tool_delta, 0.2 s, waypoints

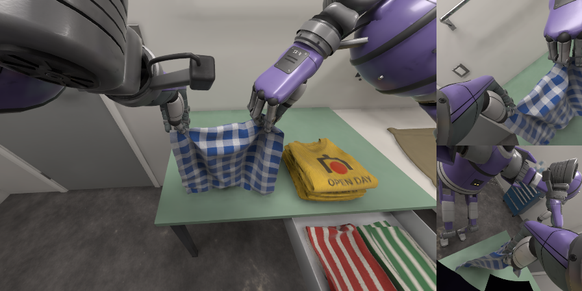R 107 187 252, -1 99 14, -85 7 -52, 0, tips 15 40 124, 22 52 126, 3 49 126, -13 47 121. L -77 188 239, 0 99 10, -1 10 -99, 0, tips 17 -46 122, 23 -53 126, 6 -49 124, -13 -47 122. Base. Head 0 45. Camera 1250, 0 71 71, 100 0 0

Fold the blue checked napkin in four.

R491494512501499502500t505534482i496476488m502489494r500500500 L498488512500500499500t503473485i496521490m500509495r500500500 B500500500
